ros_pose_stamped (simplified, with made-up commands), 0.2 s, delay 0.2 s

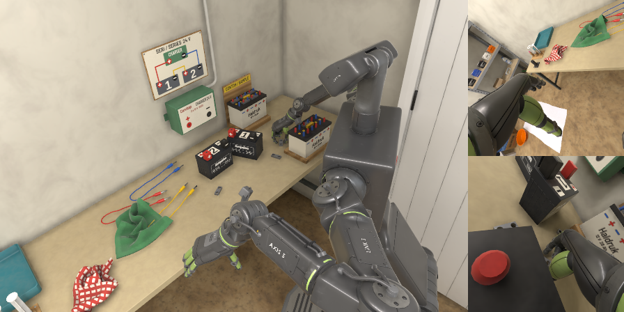R 427 -523 15, -1 0 -100, 96 29 -1, 14, tips 15 26 125, 16 67 125, 7 44 74, -10 40 66, -21 39 59. L 298 399 305, -1 1 -100, -96 -29 1, 96, tips 15 12 123, 21 -106 124, 4 -106 125, -13 -107 122, -28 -104 102. Base. Camera -21 816 1040, 37 -70 -61, -91 -40 -10
right_pose: {position: {x: 0.4267, y: -0.5232, z: 0.0149}, orientation: {x: -0.594, y: -0.804, z: 0.004, w: 0.004}}
right_gripper: {position: 0.0143}
right_thumb: {thumb_x: 0.0154, thumb_y: 0.0261, thumb_z: 0.1246}
right_index: {index_x: 0.0156, index_y: 0.0671, index_z: 0.1252}
right_middle: {middle_x: 0.0066, middle_y: 0.0437, middle_z: 0.0744}
right_ring: {ring_x: -0.0097, ring_y: 0.0398, ring_z: 0.0658}
right_little: {little_x: -0.0210, little_y: 0.0393, little_z: 0.0594}
left_pose: {position: {x: 0.2981, y: 0.3990, z: 0.3050}, orientation: {x: -0.802, y: 0.597, z: 0.006, w: 0.000}}
left_gripper: {position: 0.0960}
left_thumb: {thumb_x: 0.0150, thumb_y: 0.0120, thumb_z: 0.1231}
left_index: {index_x: 0.0211, index_y: -0.1057, index_z: 0.1242}
left_middle: {middle_x: 0.0040, middle_y: -0.1062, middle_z: 0.1253}
left_ring: {ring_x: -0.0125, ring_y: -0.1069, ring_z: 0.1215}
left_little: {little_x: -0.0281, little_y: -0.1044, little_z: 0.1022}
base: {forward: 0.0000, left: 0.0000, turn_left: 0.000}

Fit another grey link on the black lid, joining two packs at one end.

right_pose: {position: {x: 0.4254, y: -0.5221, z: 0.0103}, orientation: {x: -0.594, y: -0.804, z: 0.003, w: 0.003}}
right_gripper: {position: 0.0000}
right_thumb: {thumb_x: 0.0151, thumb_y: 0.0338, thumb_z: 0.1244}
right_index: {index_x: 0.0154, index_y: 0.0604, index_z: 0.1255}
right_middle: {middle_x: 0.0066, middle_y: 0.0437, middle_z: 0.0737}
right_little: {little_x: -0.0207, little_y: 0.0393, little_z: 0.0596}
left_pose: {position: {x: 0.2971, y: 0.3999, z: 0.3049}, orientation: {x: -0.802, y: 0.597, z: 0.006, w: 0.000}}
